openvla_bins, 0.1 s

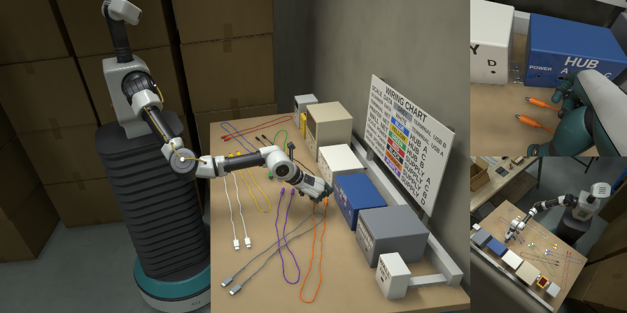R 287 139 1166, 21 59 78, 94 9 -32, 41, tips 15 4 125, 16 78 110, 6 43 75, -10 40 66, -21 39 60. Base. Camera 1658, -10 -84 -53

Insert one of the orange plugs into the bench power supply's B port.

128 128 128 128 128 128 80 128 132 122 129 124 128 128 128 128 128 128 128 128 128 128 128 128 128
